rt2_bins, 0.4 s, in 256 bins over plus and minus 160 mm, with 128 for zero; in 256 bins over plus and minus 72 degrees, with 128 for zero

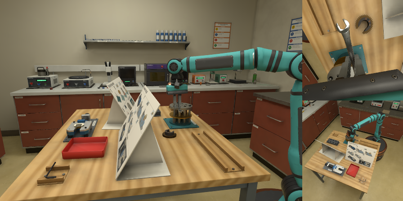R 563 -359 992, -6 0 -100, 100 -4 -6, 12. Base. Camera 869 603 1262, -16 -96 -23, -99 16 0

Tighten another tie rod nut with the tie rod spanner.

0 119 117 134 130 128 165 255 128 128 128
